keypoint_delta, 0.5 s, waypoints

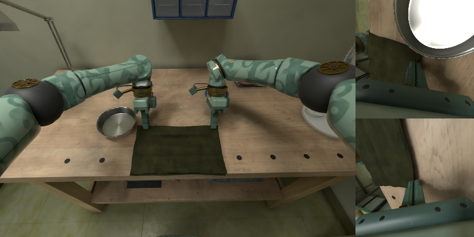R 139 481 372, 0 91 -42, -1 42 91, 2. L -123 482 370, 1 91 -41, -1 41 91, 2. Base. Head 0 50. Camera 1390, 0 77 64, 100 0 0

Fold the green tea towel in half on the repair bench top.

R500505513501500502501496493 L500504514500497493500500501 B500500500
